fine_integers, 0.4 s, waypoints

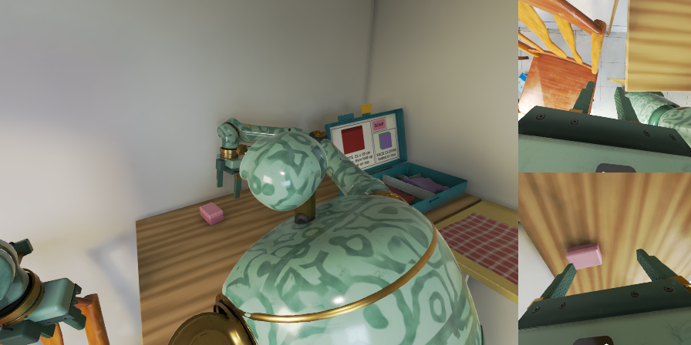R 658 -106 133, 1 20 -98, -100 4 0, 110. L 398 395 153, 34 -15 -93, -42 -91 0, 38. Base. Camera -63 294 544, 73 -56 -40, -63 -77 -8
65781,-10641,13324,-20675,21564,2143,11000,39841,39523,15278,29378,-6506,5743,3826,0,0,0

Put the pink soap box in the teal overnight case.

72676,-6173,7070,-20756,21459,2137,11000,39833,39517,15284,29361,-6507,5745,3826,-1,2,1
